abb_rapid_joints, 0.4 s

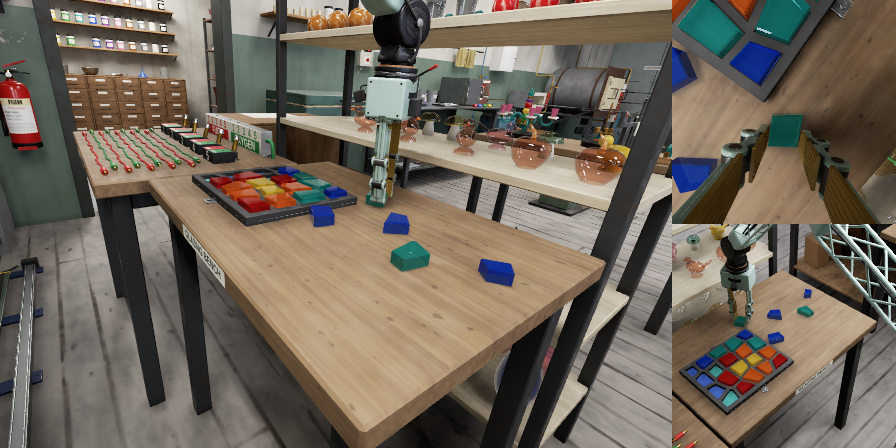R joints 5 59 78 0 43 58, 961 -78 838, 0 0 -100, 89 46 0, 46. Torso joints 165. Camera 384 -637 1073, 58 72 -38, 80 -60 6
MoveAbsJ [4.8,59.0,77.9,-0.2,43.2,57.9], vmax, fine, tool0;
g_MoveTo 46.0;
Set_torso [165.0];

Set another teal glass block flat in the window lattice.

MoveAbsJ [4.8,58.3,78.1,-0.2,43.6,57.8], vmax, fine, tool0;
g_MoveTo 32.7;
